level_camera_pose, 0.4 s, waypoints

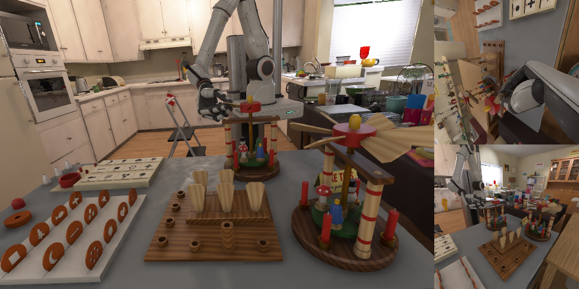R 22 147 781, 68 1 -73, -40 85 -36, 0, tips 22 53 176, 34 72 178, 9 74 177, -15 61 80, -31 60 72. Base. Camera 371, -3 35 94, 100 8 0
R506537445568501427460585464000t500500500i500500500m500500500r500500500l500500500 B500500500

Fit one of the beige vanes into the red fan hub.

Rt500503500i499499500m500499500l501499500
